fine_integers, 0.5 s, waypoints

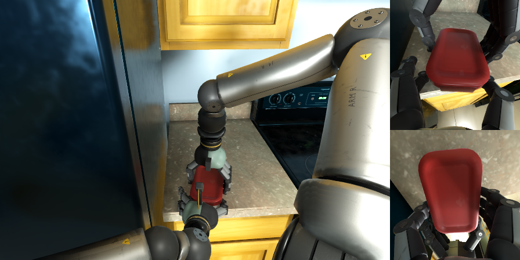R 400 -470 979, 2 -2 -100, -86 -51 -1, 92, tips 0 -57 145, 23 52 146, 0 52 146, -23 52 147. L 380 -426 950, 47 -78 -42, -86 -52 0, 76, tips 0 50 145, 23 -79 145, 0 -43 146, -23 -78 145. Camera 112 -72 1452, 57 -66 -50, -76 -66 0
40035,-47046,97871,27239,-15465,470,9160,0,-5723,14454,2303,5182,14624,0,5207,14636,-2303,5217,14650,38011,-42622,94966,19828,-11167,12623,7569,0,5028,14489,2303,-7906,14495,0,-4311,14650,-2303,-7811,14495

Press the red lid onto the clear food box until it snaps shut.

40091,-47094,98158,27300,-15468,513,7689,0,-2959,14403,2303,3462,14643,0,3691,14670,-2303,3609,14679,35735,-39069,95293,19822,-11168,12632,11162,0,6923,14558,2303,-9436,13640,0,-6256,14642,-2303,-9547,13435
